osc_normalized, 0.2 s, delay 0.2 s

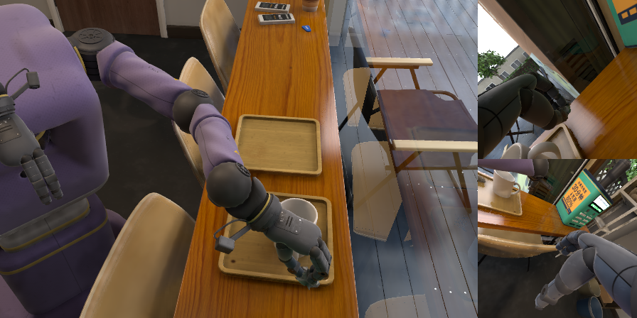R 462 8 204, 0 0 -100, 100 0 0, 83, tips 17 -11 104, 26 92 107, 7 92 107. L 840 288 99, 26 13 -96, -81 -51 -29, 6, tips 17 -27 105, 26 -49 106, 7 -49 106. Camera 1066 -39 703, -58 46 -67, 63 78 0

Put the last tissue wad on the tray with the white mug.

[0.000, 0.000, 0.000, 0.000, 0.000, 0.000, -1.00, 0.000, 0.000, 0.000, 0.000, 0.000, 0.000, 0.000, 0.000, 0.000, -0.236, 0.130, 0.098, -0.020, 0.028, 0.047, 0.88, 0.000, 0.000, 0.000, 0.000, 0.000, 0.000, 0.000, 0.000, 0.000]
